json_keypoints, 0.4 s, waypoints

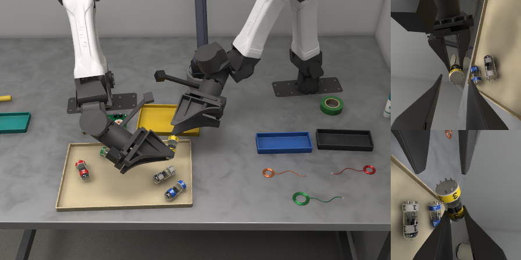R 369 -121 95, 44 77 -47, 33 34 88, 21. L 298 -99 115, 87 -44 -23, -25 1 -97, 39. Camera 1167 -111 955, -71 5 -70, 9 100 -2
{"right": {"points": [315.9, -213.2, 151.5, 362.3, -128.3, 77.6, 375.7, -114.3, 113.3]}, "left": {"points": [193.5, -46.2, 142.8, 290.3, -98.9, 86.8, 305.2, -99.2, 143.7]}}

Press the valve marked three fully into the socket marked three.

{"right": {"points": [315.8, -213.2, 151.4, 363.8, -126.7, 81.9, 373.9, -116.1, 108.8]}, "left": {"points": [196.2, -46.6, 139.4, 293.8, -96.8, 82.6, 306.5, -102.4, 139.8]}}
